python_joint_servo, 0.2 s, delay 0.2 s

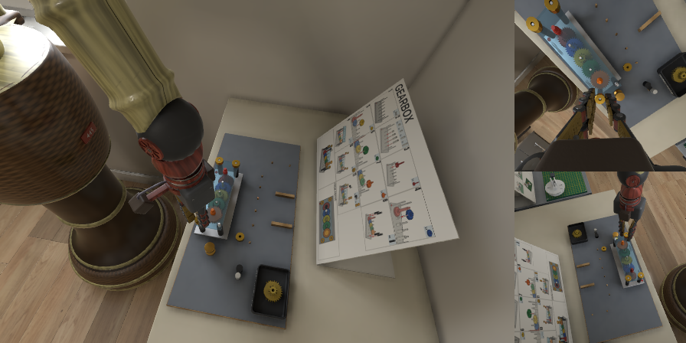R joints 22 27 40 86 0 27 -70, 545 -204 97, 0 0 -100, 74 -67 0, 20. Torso joints 351. Base. Camera 661 -419 606, 0 57 -82, 99 8 6
arm.servo_j([0.379, 0.479, 0.700, 1.496, 0.001, 0.464, -1.216])
arm.gripper.move(0.020)
torso.move(0.351)
base.move(0.000, 0.000, 0.000)

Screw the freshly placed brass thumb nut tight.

arm.servo_j([0.380, 0.479, 0.700, 1.496, 0.004, 0.465, -0.905])
arm.gripper.move(0.035)
